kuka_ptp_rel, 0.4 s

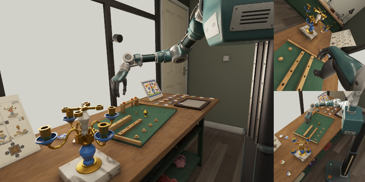R joints 29 59 -35 89 93 -64 -57, 508 -278 219, 1 0 -100, 40 91 0, 43, tips 15 18 124, 24 76 126, 7 76 125, -10 40 66, -21 39 60. Torso joints 892. Base. Camera 248 553 399, 19 -96 -19, -98 -18 -4

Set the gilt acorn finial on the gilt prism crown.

PTP_REL {A1 -9.68, A2 5.67, A3 4.86, A4 -6.41, A5 9.63, A6 0.57, A7 -16.15}
GRIP(43.3)
